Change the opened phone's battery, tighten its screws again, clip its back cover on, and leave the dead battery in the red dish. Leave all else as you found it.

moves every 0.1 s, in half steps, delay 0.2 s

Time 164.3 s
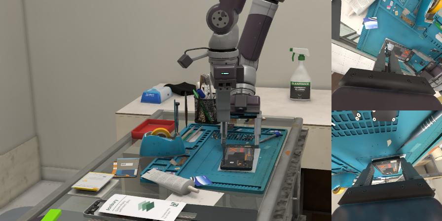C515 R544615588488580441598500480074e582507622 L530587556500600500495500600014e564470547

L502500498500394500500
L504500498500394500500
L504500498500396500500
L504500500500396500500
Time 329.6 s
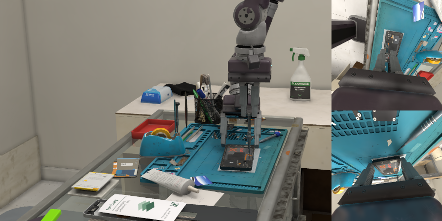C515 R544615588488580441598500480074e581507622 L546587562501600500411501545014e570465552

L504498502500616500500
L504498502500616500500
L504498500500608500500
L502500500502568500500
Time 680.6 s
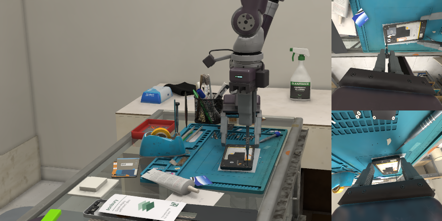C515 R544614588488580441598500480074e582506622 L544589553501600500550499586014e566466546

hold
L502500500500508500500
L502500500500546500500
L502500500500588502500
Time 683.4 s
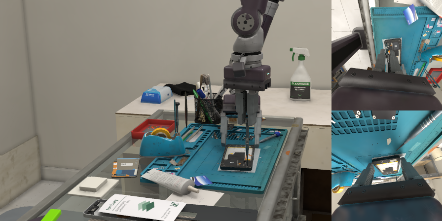C515 R544614587488580441598500480074e582506622 L544589553501600500425501566014e567467546

L502496500500568500500
L502490500500518502500
L502490500500458502500
L502494500500412500500
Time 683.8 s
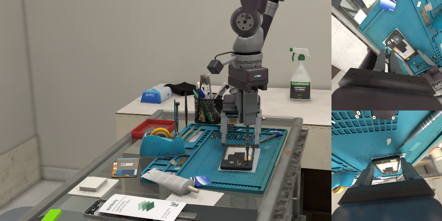C515 R544614588488580441598500480074e582506622 L544589553501600500466500594014e567466546

L502498500500390500500
L502498500500386500500
L502498500500384500500
L502498500500384500500
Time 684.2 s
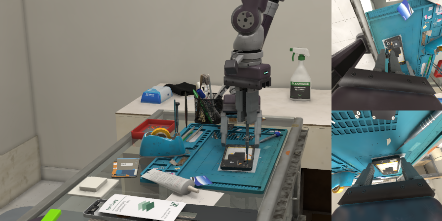C515 R544614588488580441598500480074e582506622 L544588553501600500413500549014e568466546

L502500500498386500500
L504498500498386498500
L502498500500386500500
L502498500500384500500
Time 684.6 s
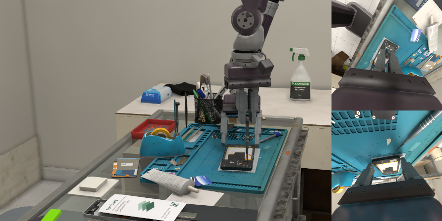C515 R544614587488580441598500480074e582506622 L544588553501600500405501469014e568466546

L502498500500386500500
L502498500500386500500
L502498500500384500500
L504498500500384500500
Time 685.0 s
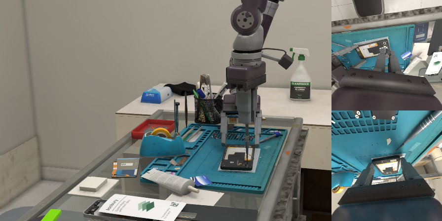C515 R544614587488580441598500480074e582506622 L544588553501600500459501409014e568466546

L504498500500384500500
L502498500500386500500
L502498500500384500500
L502498502498386500500
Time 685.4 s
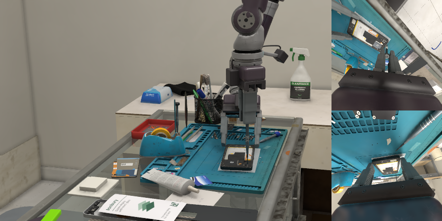C515 R544614587488580441598500480074e582506622 L544588553501600501541500409014e567466546

L502498502498386500500
L502500500500386500500
L504500500500384500500
L504498500500384500500
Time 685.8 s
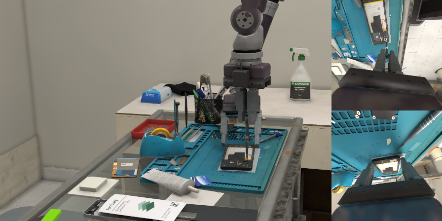C515 R544614588488580441598500480074e582506622 L544588553501600500595499469014e567466546

L502498500498384500500
L502498500498386500500
L502498500498386502500
L502498500500392502500
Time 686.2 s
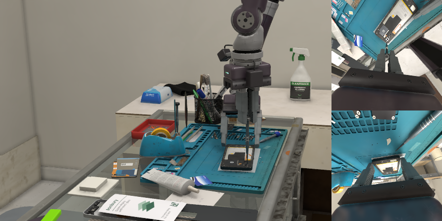C515 R544614587488580441598500480074e582506622 L544588553501600500587499549014e567466546

L504500500500430500500
hold
L502500500500496500500
hold
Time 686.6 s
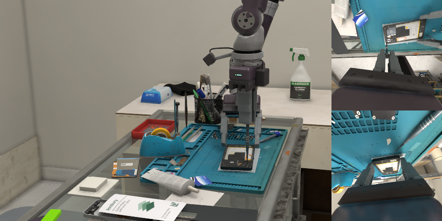C515 R544614587488580441598500480074e582506622 L544588553501600500551499586014e567466546

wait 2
L504500502
hold
L502502502
L502504500
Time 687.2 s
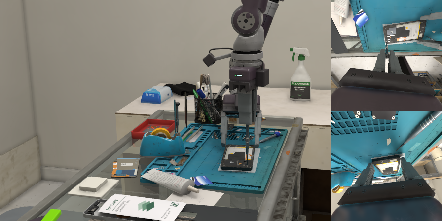C515 R544614587488580441598500480074e582506622 L544589553501600500551499586014e567466546

L502502500
hold
hold
L502500500
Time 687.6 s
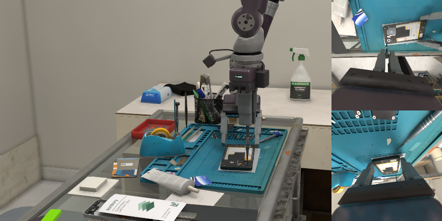C515 R544614588488580441598500480074e582506622 L544589553501600500551499586014e566466547

L502502500
hold
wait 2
L502500500500506500500
L502500500500546500500
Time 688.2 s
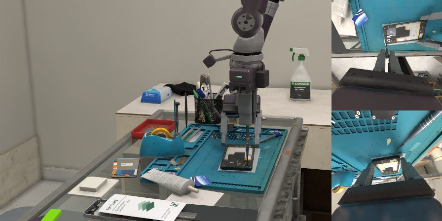C515 R544614587488580441598500480074e582506622 L544589553501600500551499586014e566466547

L502500500500588500500
L502500500500610500500
L502500500500616500500
L502500500502618500500
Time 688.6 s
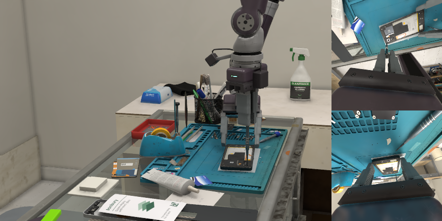C515 R544614587488580441598500480074e582506622 L544589553501600500581499558014e566467547

L502500500502616500500
L502500500502616502500
L502500500500616502500
L502500500500616500500
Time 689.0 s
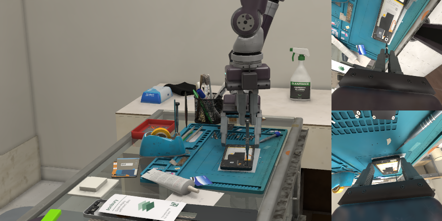C515 R544614587488580441598500480074e582506622 L544589553501600500598499479014e567467546

L502500500500616500500
L502500500500616500500
L502500500500618500500
L502500500500616500500
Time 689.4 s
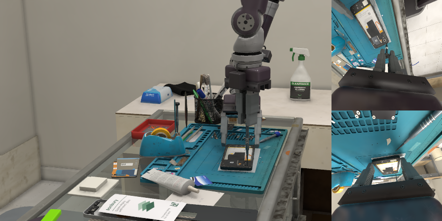C515 R544614587488580441598500480074e582506622 L544589553501600500550500413014e567467547

L502502500502616500500
L502502500502616500500
L502500500500616500500
L502500502500616500500
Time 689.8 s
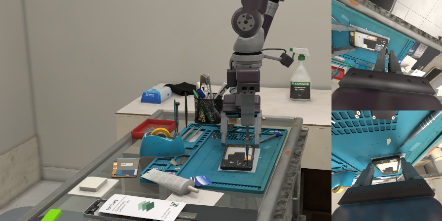C515 R544614587488580441598500480074e582506622 L544589553501600500469501405014e567467546

L502500502500616500500
L502500500500616500500
L502500500502616500500
L502500500502616500500
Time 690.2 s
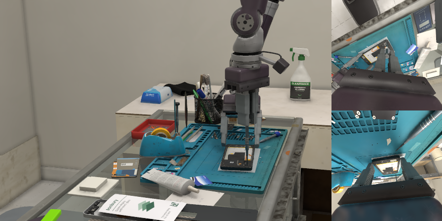C515 R544614587488580441598500480074e582506622 L544589553501600500409501459014e567467547

L502500500502616502500
L504500502500616502500
L504500502500614502500
L502500500500614500500
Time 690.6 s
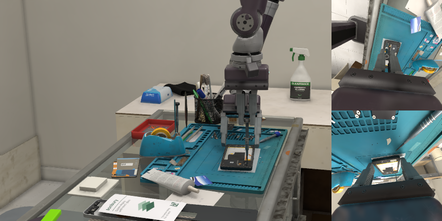C515 R544614587488580441598500480074e582506622 L544589553501600500409501541014e567467547

L502500500502608500500
L502496500502570500500
L502492500500518500500
L502494500500458500500
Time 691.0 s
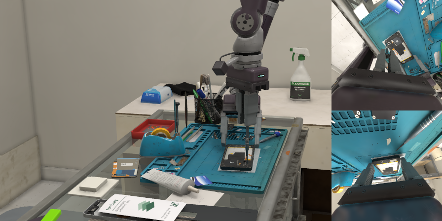C515 R544614587488580441598500480074e582506622 L544589553501600500464500593014e567467546

L504496500500412500500
L504498500500388500500
L502498500498384500500
L502498500498384500500
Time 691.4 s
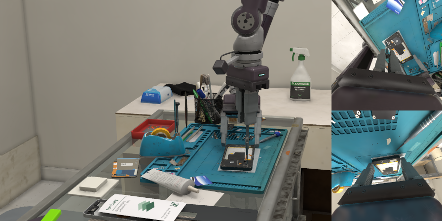C515 R544614587488580441598500480074e582506622 L544589553501600501432500574014e567466546

L502498502498386500500
L502498502500386500500
L502498500500386500500
L502498500500386500500
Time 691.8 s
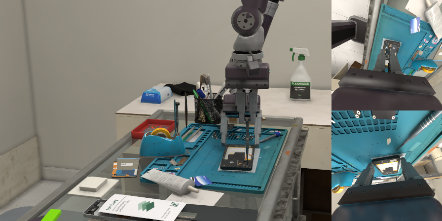C515 R544614587488580441598500480074e582506622 L544589553501600500400501499014e567466546

L502498500500384500500
L502498500500384500500
L502498500500384500500
L504498500500386500500
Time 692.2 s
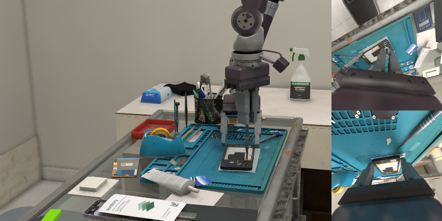C515 R544614587488580441598500480074e582506622 L544588553501600500433501425014e567466546

L504498500500386500500
L502498500500384500500
L502498500500384500500
L502498500500386500500
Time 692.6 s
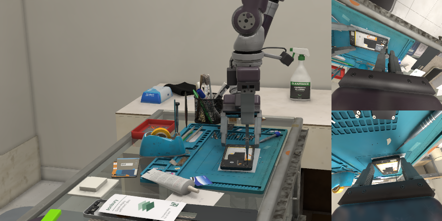C515 R544614587488580441598500480074e582506622 L544588553501600500511500401014e567466546

L504498502500384500500
L504500502500384500500
L504500500500386500500
L502498500500386500500
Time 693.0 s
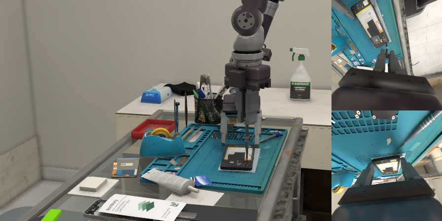C515 R544614587488580441598500480074e582506622 L544588553501600500581500442014e567466546

L502498500500386500500
L502498500500386500500
L502498500498384500500
L502498502498386500500
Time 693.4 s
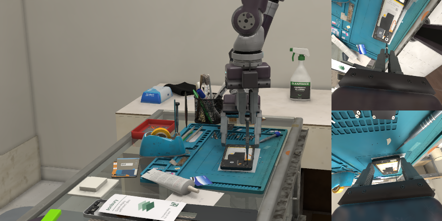C515 R544614587488580441598500480074e582506622 L544589553501600500598499520014e567466546

L502498502500392500500
L502498500500432500500
L502500500500474500500
hold
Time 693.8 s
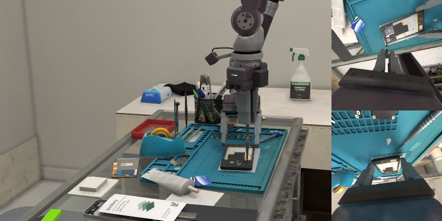C515 R544614587488580441598500480074e582506622 L544589553501600500555499583014e567466546

hold
L502498500500500500500
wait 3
L504500498
hold
L502502500
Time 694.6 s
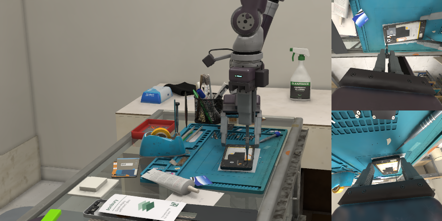C515 R544614587488580441598500480074e582506622 L544589553501600500551499586014e566466546

hold
hold
L504500500500498502500
hold
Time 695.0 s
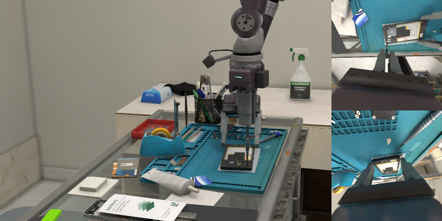C515 R544614587488580441598500480074e582506622 L544589553501600500551499586014e566466546

hold
L502500500
L502502500500508500500
L502502500500544500500
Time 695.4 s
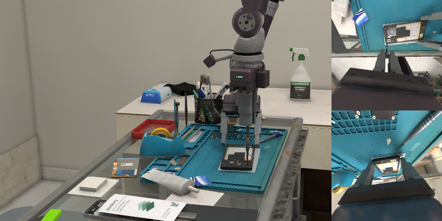C515 R544614587488580441598500480074e582506622 L544589553500600500550500586014e566466546

L502502500500582500500
L502502500500602500500
L502502500500606500500
L502502500500608500500
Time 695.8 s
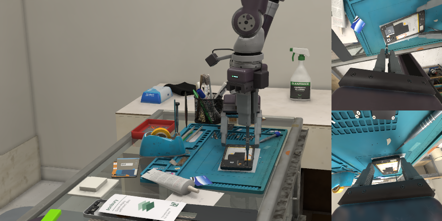C515 R544614587488580441598500480074e582506622 L544589553501600500580499560014e566466547

L502502500500608500500
L502502500500608500500
L502502500500608500500
L502502500500610500500
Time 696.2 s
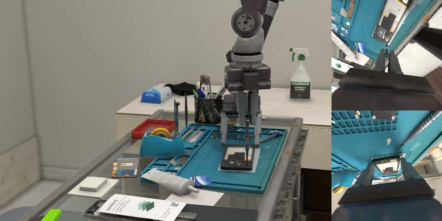C515 R544614587488580441598500480074e582506622 L544589553501600500599499488014e566467547

L502502500500608500500
L504502500500606500500
L504502500500608500500
L504502498500608500500
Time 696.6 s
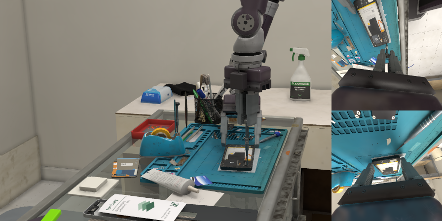C515 R544614587488580441598500480074e582506622 L544589553501600500562500422014e566466547

L502502498500610500500
L502502500500608500500
L502502500500604500500
L502502500500586500500
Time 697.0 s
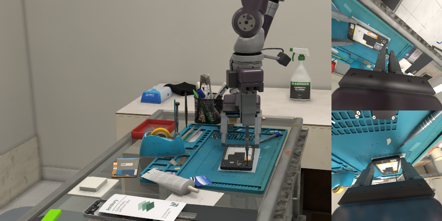C515 R544614587488580441598500480074e582506622 L544589553501600500480500402014e566467546

L502502500500564500500
L502502500500552500500
L504502500500550500500
L504502500500552500500
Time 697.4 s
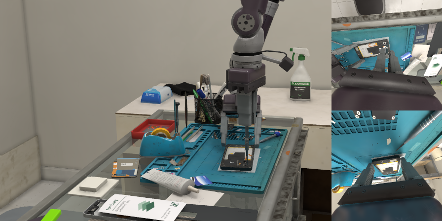C515 R544614587488580441598500480074e582506622 L544589553501600500434501425014e566467546

L502502500500552500500
L502502500500552500500
L502502500500548500500
L502502500500536500500
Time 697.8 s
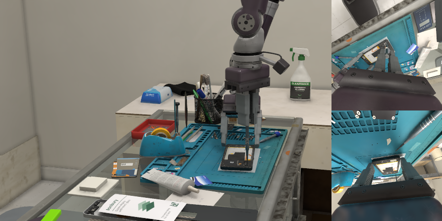C515 R544614587488580441598500480074e582506622 L544589553501600500414501450014e566467546

L502502500500526500500
L502502500500520500500
L502498500500494500500
hold
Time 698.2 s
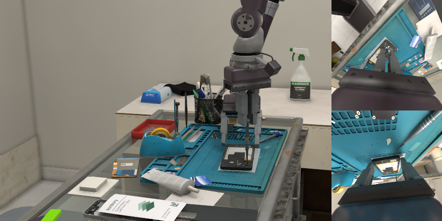C515 R544614587488580441598500480074e582506622 L544589553501600500404501472014e566467546

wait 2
R502498500
L502496500
L504490500500502502500
L506486503500488504500
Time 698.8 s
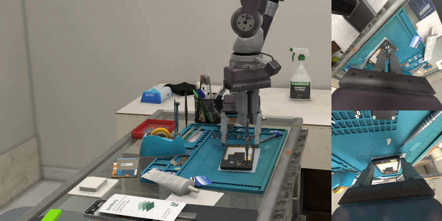C515 R544614587488580441598500480074e582506622 L544589553501600500405501467014e567466546

L504486502500444502500
L504490504500404500500
L501494508500386500500
L501496510500386500500
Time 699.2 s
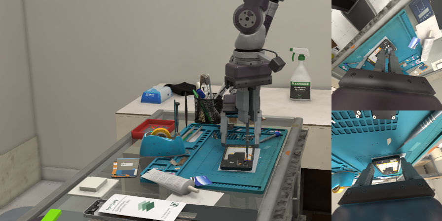C515 R544614587488580441598500480074e582506622 L544587553500600500417500444014e569465546

L501498512502386500500
L503498514502384500500
L503498514502384500500
L501498514502384500500
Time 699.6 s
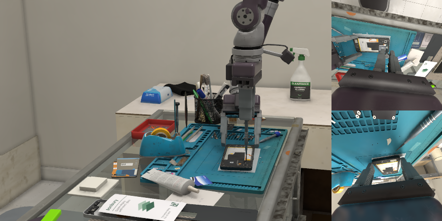C515 R544614588488580441598500480074e582506622 L544587555500600500485500401014e569465548

L501500512502384500500
L501500510502384500500
L501500508502386500500
L504500504500386500500
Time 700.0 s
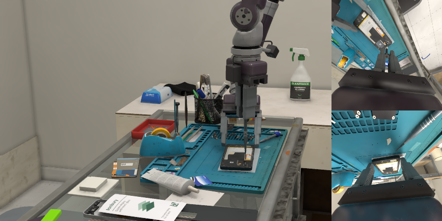C515 R544614588488580441598500480074e582506622 L543587558500600500564500423014e569465549

L504500502500384500500
L504498500500384500500
L502498500500384500500
L502498500500384500500
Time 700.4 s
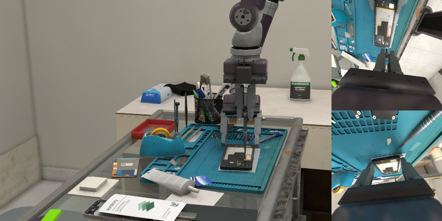C515 R544614588488580441598500480074e582506622 L543587559500600500600500496014e569465550

L502498500500384502500
L504498500500398502500
L504500500500440500500
L502502500
